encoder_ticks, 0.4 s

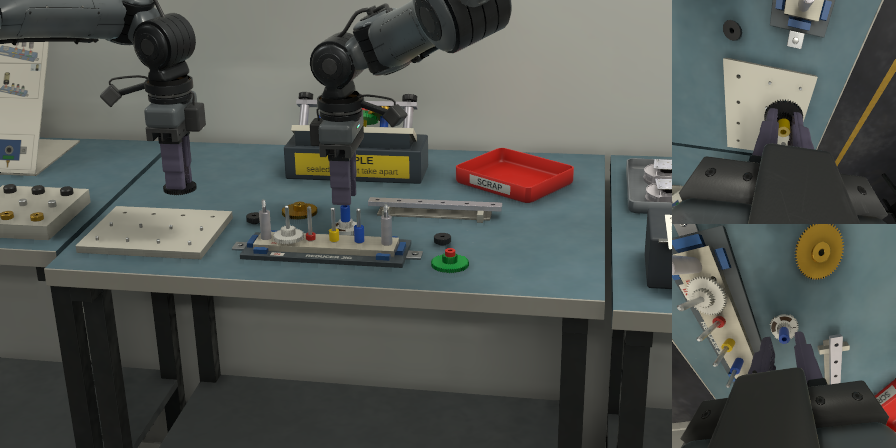R joints 24 2 -41 56 -46 -67 -8, 438 -27 63, 0 0 -100, 100 0 0, 28. L joints 11 28 -32 90 -79 -60 19, 355 207 110, 0 0 -100, -100 0 0, 18. Torso joints 685. Base. Camera -1122 -388 693, 89 22 -39, 22 -98 -4
2322,2065,1587,2683,1521,1288,1952,28,2171,2364,1679,3069,1146,1360,2265,18,685,0,0,2048

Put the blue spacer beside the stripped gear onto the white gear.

2339,2057,1547,2615,1577,1344,1920,28,2170,2364,1680,3069,1146,1360,2265,0,685,0,0,2048
